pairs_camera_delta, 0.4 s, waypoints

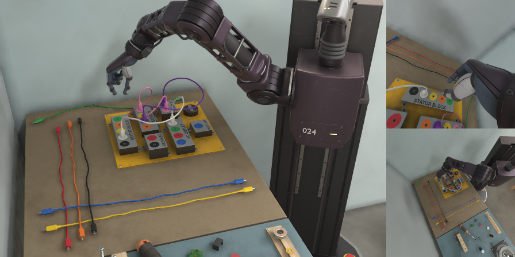R -212 -108 1390, 2 92 39, -100 3 -2, 9, tips 13 24 104, 13 54 105, 6 36 63, -9 34 55, -18 32 50. Base. Camera 829, -1 -84 -55

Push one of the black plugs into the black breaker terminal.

position x=-72 y=-6 z=+44 rotation rx=+29.2 ry=-1.9 rz=+1.2 thumb thumb_x=+1 thumb_y=+0 thumb_z=+0 index index_x=+0 index_y=+0 index_z=+0 middle middle_x=-1 middle_y=+0 middle_z=+0 ring ring_x=+0 ring_y=+0 ring_z=+0 little little_x=+1 little_y=+0 little_z=-1 | base forward=+0 left=+0 turn_left=+0.0
